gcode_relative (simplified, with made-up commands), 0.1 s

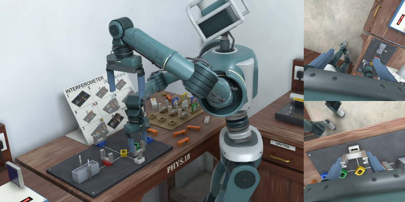R 401 54 942, 0 0 -100, 58 81 0, 65. L 360 378 1329, 0 1 -100, 89 -46 0, 110. Base. Camera 90 1652 1824, 14 -91 -38, -99 -12 -7

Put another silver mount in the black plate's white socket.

T1 G91 G1 X0.0 Y0.1 Z-2.6 A0.0 B0.0 C0.0 S55.3
